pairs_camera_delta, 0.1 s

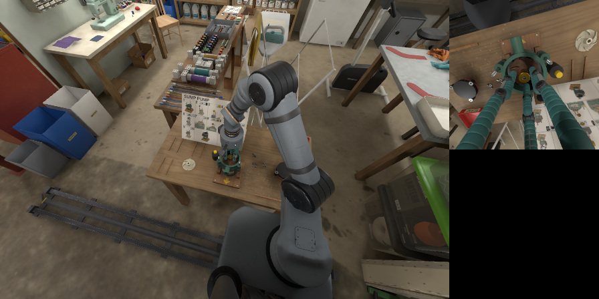R 31 34 846, 0 55 84, -96 22 -14, 36. Base. Head 15 57. Camera 915, 0 -54 -84

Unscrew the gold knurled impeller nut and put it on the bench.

position x=-1 y=+0 z=+0 rotation rx=+0.3 ry=+16.2 rz=+24.2 | base forward=+0 left=+0 turn_left=+0.0
